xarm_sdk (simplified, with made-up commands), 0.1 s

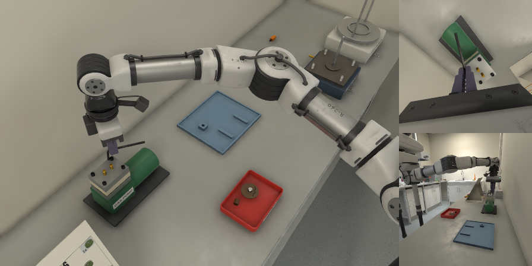R 855 177 167, -1 0 -100, -85 53 1, 4. Base. Camera 379 533 866, 36 -55 -75, -82 -57 3
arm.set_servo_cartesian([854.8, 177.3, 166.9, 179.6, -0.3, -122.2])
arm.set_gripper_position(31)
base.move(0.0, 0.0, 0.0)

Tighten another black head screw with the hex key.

arm.set_servo_cartesian([854.7, 177.6, 168.6, 179.6, -0.4, -122.0])
arm.set_gripper_position(0)
